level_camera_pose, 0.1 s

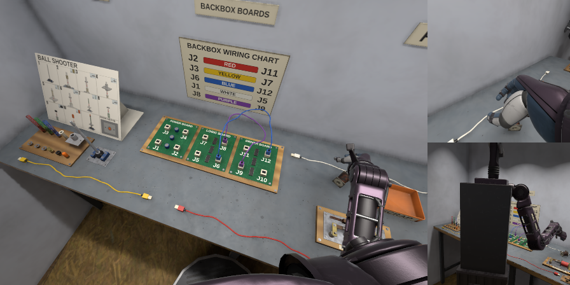R 442 568 350, -17 77 62, 97 1 25, 17, tips 12 19 104, 13 60 105, 6 37 62, -8 34 55, -18 33 50. Base. Camera 1525, 0 81 59, 100 0 0
R610642338483577562597501525017t500500500i500500500m500500500r500500500l500500500 B500500500

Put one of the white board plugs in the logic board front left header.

R609642343473577557591500542017t500499500m500500499
